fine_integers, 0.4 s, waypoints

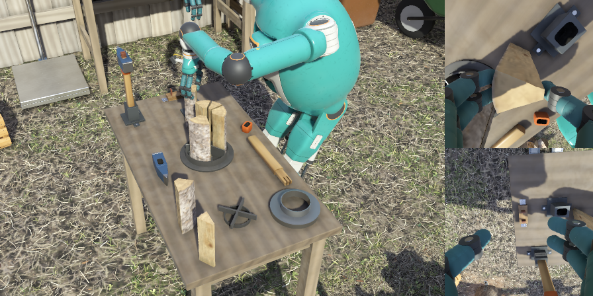R 326 -259 1076, 0 1 -100, 0 100 1, 62, tips 0 -40 146, 12 39 146, -12 39 146. L 425 -12 888, 0 0 -100, -77 -63 0, 44, tips 0 31 145, 12 -31 147, -12 -30 147. Base. Camera 944 1445 1879, -31 -71 -63, -91 40 -1
32623,-25939,107590,-6,31383,103,6250,0,-4022,14558,1152,3938,14644,-1151,3938,14644,42540,-1248,88800,28380,-13440,-21,4431,0,3068,14549,1151,-3128,14663,-1151,-3017,14664,0,0,0

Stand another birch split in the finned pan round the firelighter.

32666,-25934,107567,3,31398,-4,6296,0,-4103,14554,1151,3976,14647,-1151,3977,14647,42540,-1248,90800,28376,-13441,-18,2730,0,-634,12915,1152,-102,13650,-1152,-98,13647,51,-52,-8
